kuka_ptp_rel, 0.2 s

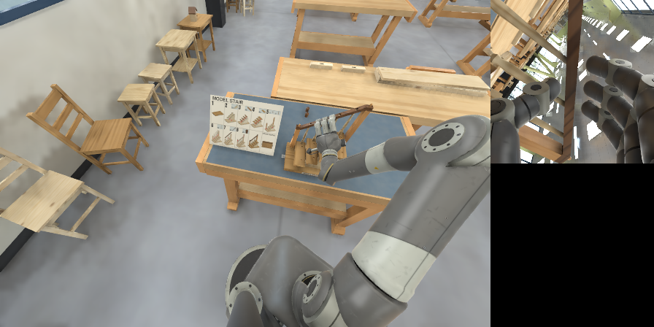R joints 2 48 22 121 13 -89 -24, 721 258 274, 90 44 2, -29 54 79, 26, tips 0 -25 176, 30 24 178, 0 24 178, -30 23 178. Torso joints 871. Base. Camera -5 200 866, 42 33 -84, 62 -78 0

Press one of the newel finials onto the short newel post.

PTP_REL {A1 0.92, A2 -2.06, A3 0.46, A4 3.05, A5 0.52, A6 -1.18, A7 0.48}
GRIP(26.4)
